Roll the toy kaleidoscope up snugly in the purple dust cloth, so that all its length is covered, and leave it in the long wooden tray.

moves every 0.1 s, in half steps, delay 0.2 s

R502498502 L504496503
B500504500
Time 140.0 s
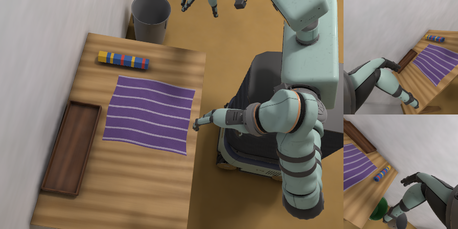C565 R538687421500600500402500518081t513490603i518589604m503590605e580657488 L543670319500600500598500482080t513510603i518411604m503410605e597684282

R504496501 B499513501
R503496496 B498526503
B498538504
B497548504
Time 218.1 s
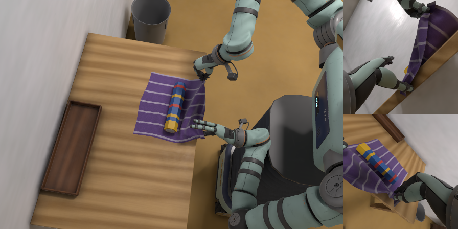C565 R547729388517598496404518521000t513534605i519543606m503538605e585655452 L546749346416554505554584497080t517484608i522380582m503377591e576738271

L500472498
L500474500
L498478500
L494482499e486488501
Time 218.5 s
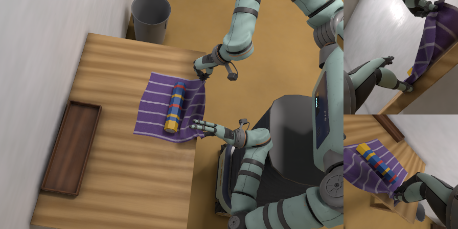C565 R547729388517598496404518521000t513534605i519543606m503538605e585655452 L545745344416555505554584497080t517484608i522380582m503377591e575737269

hold
L500496500
hold
L502496500
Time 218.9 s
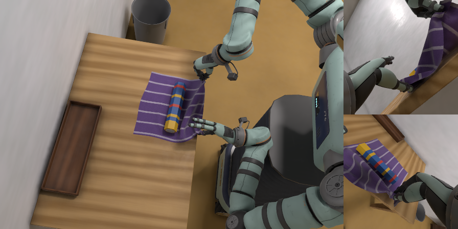C565 R547729388517598496404518521000t513534605i519543606m503538605e585655451 L544743344416554504554584497080t517484608i522380582m503377591e573735269

hold
hold
hold
L500498512
L500500522
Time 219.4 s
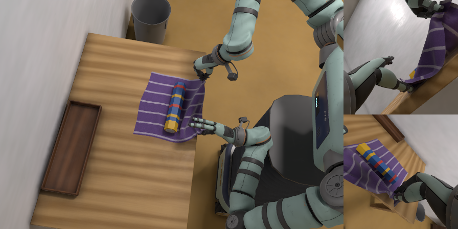C565 R547729388517598496404518521000t513534605i519543606m503538605e585655451 L544743344416554505554584497080t517484608i522380582m503377591e573735270

L501498516
hold
hold
hold
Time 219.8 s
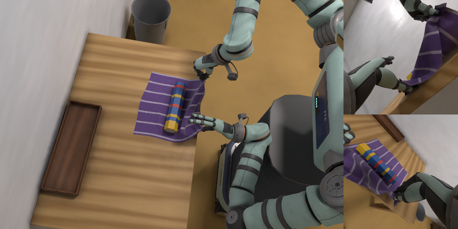C565 R547729388517598496404518521000t513534605i519543606m503538605e585655451 L544743347416554505554584497080t517484608i522380582m503377591e573736273

hold
Lt500502500i499503503m500504503
Li498506506m500508506
Lt500503500i498503504m500508506
Lt500499500i499507506m499508506
Lt499505500i500507506m499508505
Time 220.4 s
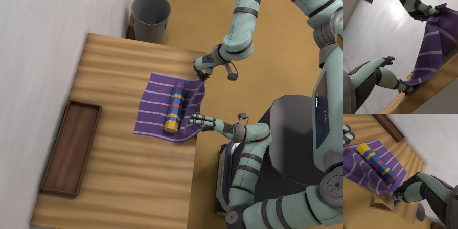C565 R547729388517598496404518521000t513534605i519543606m503538605e585655451 L544743348416554505554584497080t517485608i521383585m503380594e573736273

Lt499502500i502507506m497509505
Li504508505m498509504
Lt499503499i503508505m499509504
Lt497497500i501508505m500509504
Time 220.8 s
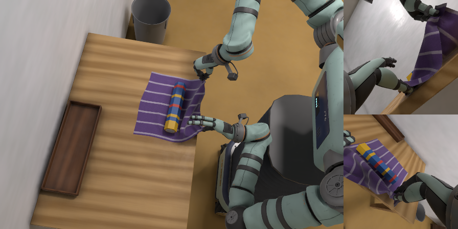C565 R547728388517598496404518521000t513534605i519543606m503538605e585655452 L544743347416554505554584497080t517486608i521390592m502391601e573736273

Li500508504m500509503
Li499508504m500509503
Li499508503m500509502
Li499508503m501509502
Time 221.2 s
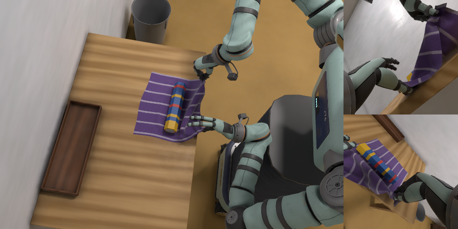C565 R547729388517598496404518521000t513534605i519543606m503538605e585655451 L544743347416555505554584497071t514485608i523400598m501402606e573736273

Lt501502500i495503502m502498499
Lt502503499i496508502m502505500
Li498508502m501509501
Lt502492499i502508502m499509501
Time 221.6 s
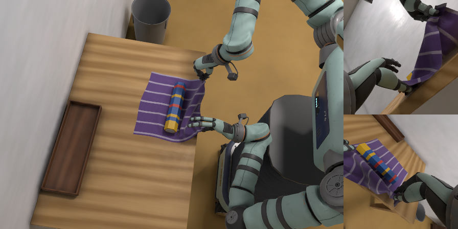C565 R547729388517598496404518521000t513534605i519543606m503538605e585655451 L544743347416554505554584497060t514483608i522409602m501411608e573736273

Lt501488499i502507502m499509501
Lt501487498i501507501m500509500
Lt501491499i500507501m500509500
Lt501494499i500506501m500509500
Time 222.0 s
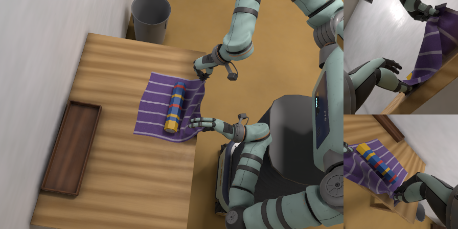C565 R547729388517598496404518521000t513534605i519543606m503538605e585655452 L544743347416554505554584497047t516479607i521418605m502419609e573736273

Lt501495499i500505501m500509499
Lt500497499i500505501m500509499
Lt500498499i499506500m501509498
Li499506501m501509498
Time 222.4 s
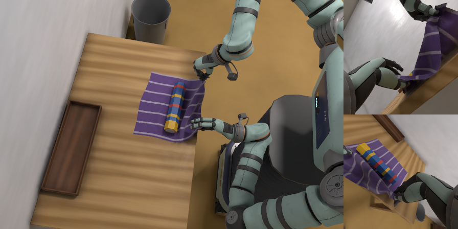C565 R547729388517598496404518521000t513534605i519543606m503538605e585655452 L544743347416554505554584497030t517470606i521425606m502430609e573736273

Li499506500m501508498
Lt496500500i498501499m501506498
Lt496498500i498504499m500507499
Lt496497500i499508499m500506500
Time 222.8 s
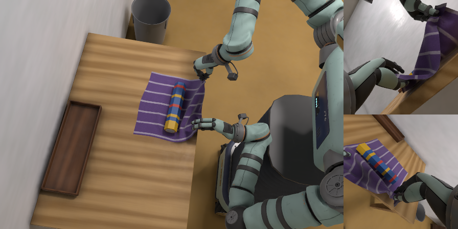C565 R547729388517598496404518521000t513534605i519543606m503538605e585655451 L544743347416554505554584497017t517467604i520433607m503442606e573736273

Lt498497500i499506500m500505500
Lt499496500i500506500m500505500
Lt500496500i500506500m500506500
Lt500495500i500506500m500505500
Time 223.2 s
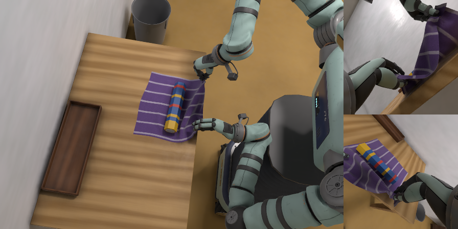C565 R547729388517598496404518521000t513534605i519543606m503538605e585655452 L544743347416554505554584497007t513465605i518440606m503449606e573736273

Li500506500m500506500
Li500506499m500506499
Li500507499m500507499
Li500506500m500507499
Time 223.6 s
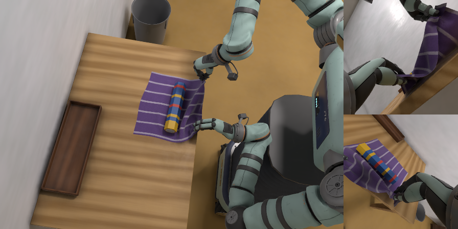C565 R547729388517598496404518521000t513534605i519543606m503538605e585655452 L544743347416554505554584497000t513462605i518446606m503454606e573736273

hold
Li500506500
Li500507499
Li500508498
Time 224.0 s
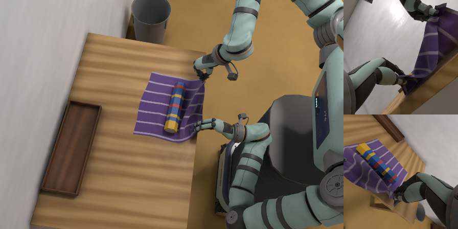C565 R547729388517598496404518521000t513534605i519543606m503538605e585655452 L544743347416554505554584497000t513463605i518452606m503459607e573736273

Li499508498
Lt500488496m501505497
Lt502475490i498515494m502509495
Lt505464481i497523488m502513492
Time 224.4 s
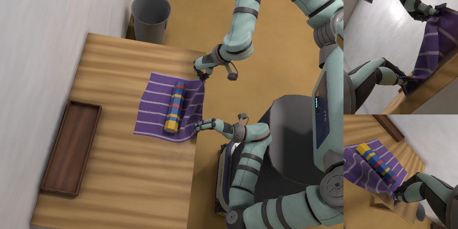C565 R547729388517598496404518521000t513534605i519543606m503538605e585655452 L544743347416554505554584497000t513464606i519455606m503460607e573736273

Lt505463479i495524487m503513491
Li493523488m503512492
Li495524487
hold
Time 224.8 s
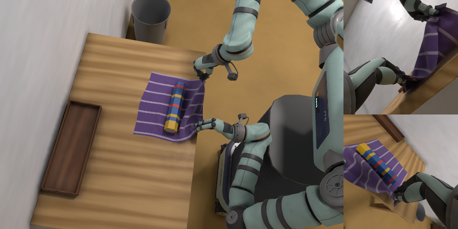C565 R547729388517598496404518521000t513534605i519543606m503538605e585655452 L544743347416554505554584497000t512460604i520456606m502461606e573736273

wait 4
L497488493499502486500
L494478491498504469500
L492472490496506465500e487484483
L492472490496506465500e486484485
L492474490496506465500e492490488
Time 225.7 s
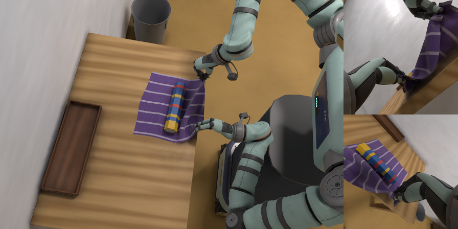C565 R547729388517598496404518521000t513534605i519543606m503538605e585655452 L543741347423564505564577495000t512459604i520455606m503461606e573735271

L490474490496504467500e495494493
L490476490496504467500e496498499
L490478490496504467500
L489478492494504466500
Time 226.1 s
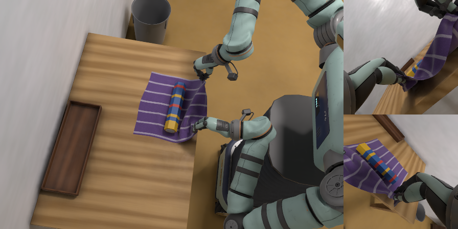C565 R547729388517598496404518521000t513534605i519543606m503538605e585655451 L541736344444582506582557490000t512459604i520455606m503460606e571733269

L489480494494504464500e504508525
L489482494494504464500
L489482492494506466500
L491482492494506466500e507514552
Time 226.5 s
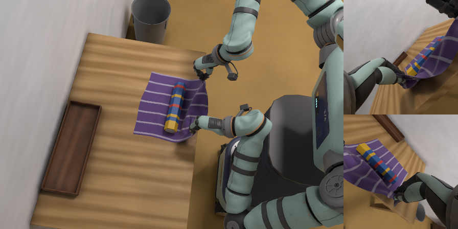C565 R547728388517598496404518521000t513534605i519543606m503538605e585655452 L539733343465593504592536486000t512459604i520455606m503460606e572735272

L489484494494504466500t506468481e495500550
L489484496494506466500e444446494
L491484494494506468500e419412453
L496488491495502481500e451440469
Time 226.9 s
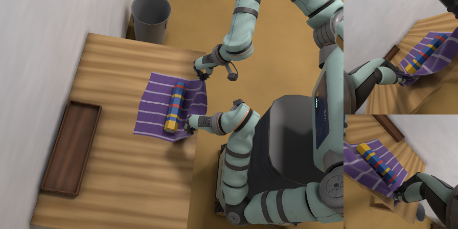C565 R547729388517598496404518521000t513534605i519543606m503538605e585655452 L537730341495600501598505481000t512458604i520455606m502460606e573737283

Le487482494
hold
hold
hold
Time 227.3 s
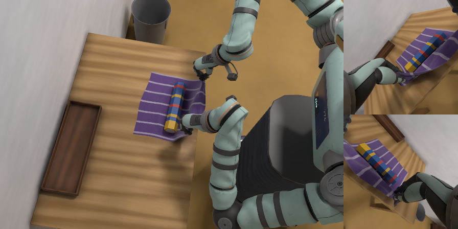C565 R547729388517598496404518521000t513534605i519543606m503538605e585655452 L535728340510600498597490479000t512458604i520455606m502460607e562725276

hold
R481494503500500498500 L480494500498500491500
R458492508499500494500 L457494504497500485500e485480516
R443494512498500491500 L440496507495500481500e478470518
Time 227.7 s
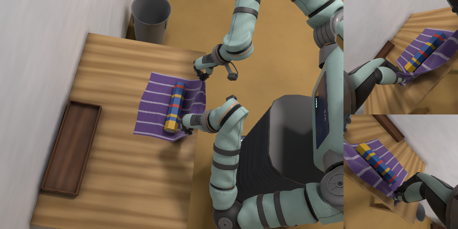C565 R546728388518598496404518521000t513534605i519543606m503538605e585655452 L535728340510599498597489479000t512458604i520455606m502460607e562725276

R435498512498500489500 L430498507496498479500e474464522
R432506514498500489500 L429508509497498483500e478470522
R437514513498500491500 L435516508498500489500e486480522
R447522513499500494500 L446522508e496492524
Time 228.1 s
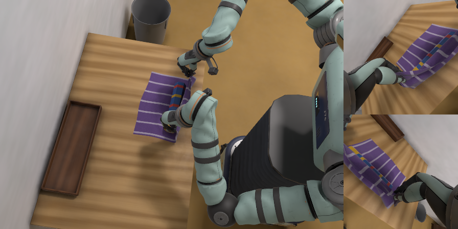C565 R533728391525597495406526520000t513534605i519543606m503538605e583656450 L521728342526596494594473480000t512458604i520455606m502460607e557718279

R455526510499500496500 L454526506500500498500e501502527
R464528508499500496500 L462528505499500496500
R470528507 L470530507
R479528504500500498500 L477528504500500500500
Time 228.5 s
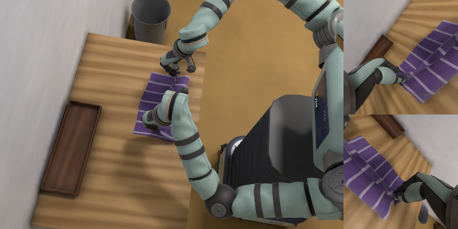C565 R521734393531595494407532520000t513534605i519543606m503538605e578660446 L509734344532595493593468480000t512458604i520455606m502460607e555715284

R486526501 L487528502500500500500
R498524502500500500500 L498526500500500500500
R506522499 L507522497
R509512498 L509510498
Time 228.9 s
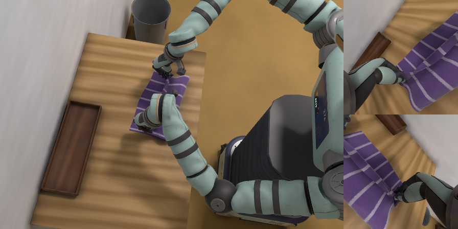C565 R516741394533594494408534520000t513534605i519543606m503538605e575665443 L504741345533594493592466480000t512458604i520455606m502460607e555715288

hold
hold
hold
hold
